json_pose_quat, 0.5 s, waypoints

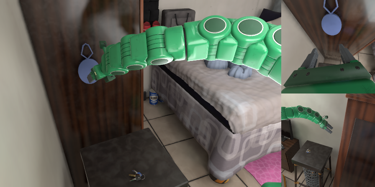R 850 -135 1116, 70 -40 -60, -46 -89 5, 71. Camera 361 502 1509, 36 -77 -52, -91 -41 -1
{"arm": {"position": [0.850, -0.135, 1.116], "rotation": [0.129, 0.872, -0.199, 0.429], "gripper": 0.071}}

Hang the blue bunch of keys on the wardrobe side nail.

{"arm": {"position": [0.737, -0.078, 1.017], "rotation": [-0.002, 0.935, 0.037, 0.352]}}
